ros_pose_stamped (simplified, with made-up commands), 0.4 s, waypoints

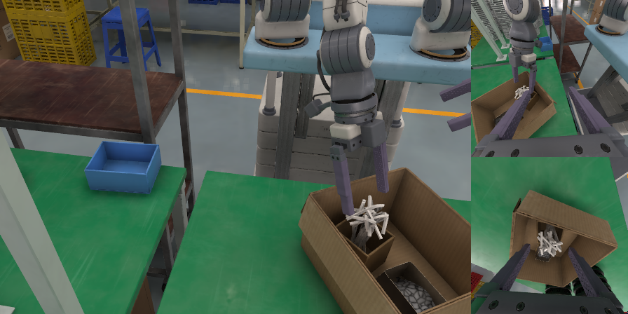R 717 -4 157, 27 28 -92, -72 69 0, 80. L 620 117 283, -9 -78 -62, -100 9 2, 80. Camera 1214 -145 612, -77 -13 -62, -17 99 1
right_pose: {position: {x: 0.7167, y: -0.0036, z: 0.1568}, orientation: {x: -0.383, y: 0.902, z: 0.078, w: 0.184}}
right_gripper: {position: 0.0796}
left_pose: {position: {x: 0.6199, y: 0.1166, z: 0.2834}, orientation: {x: 0.609, y: -0.661, z: 0.286, w: 0.331}}
left_gripper: {position: 0.0800}

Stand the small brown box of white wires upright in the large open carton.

right_pose: {position: {x: 0.6938, y: -0.0281, z: 0.2248}, orientation: {x: -0.382, y: 0.903, z: 0.077, w: 0.182}}
left_pose: {position: {x: 0.6198, y: 0.1165, z: 0.2836}, orientation: {x: 0.609, y: -0.662, z: 0.286, w: 0.330}}
